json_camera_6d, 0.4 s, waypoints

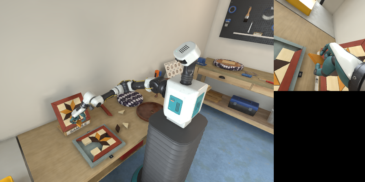R -438 242 1099, -7 87 48, -86 19 -47, 21, tips 17 21 107, 17 70 108, 7 45 63, -10 43 56, -22 42 51. Base. Camera 884, 7 -87 -48
{"arm": {"position": [-0.438, 0.242, 1.099], "rotation": [0.506, 0.449, -0.736, -0.859, 0.192, -0.474], "gripper": 0.021, "thumb": [0.017, 0.021, 0.107], "index": [0.017, 0.070, 0.108], "middle": [0.007, 0.045, 0.063], "ring": [-0.010, 0.043, 0.056], "little": [-0.022, 0.042, 0.051]}, "base": [0.000, 0.000, 0.000]}

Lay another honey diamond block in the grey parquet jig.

{"arm": {"position": [-0.317, 0.326, 1.043], "rotation": [0.433, 0.463, -0.773, -0.898, 0.153, -0.412], "gripper": 0.006, "thumb": [0.017, 0.027, 0.105], "index": [0.018, 0.062, 0.105], "middle": [0.007, 0.045, 0.063], "ring": [-0.010, 0.044, 0.055], "little": [-0.022, 0.042, 0.051]}, "base": [0.000, 0.000, 0.000]}
